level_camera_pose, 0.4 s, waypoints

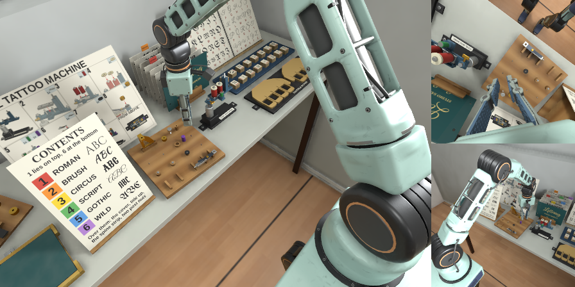R -119 575 602, -1 100 0, 6 0 -100, 22. Base. Camera 682, -4 76 65, 100 5 0
R470644400499600500506500400022 B500500500

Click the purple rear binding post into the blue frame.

R465655396499600499527500404022
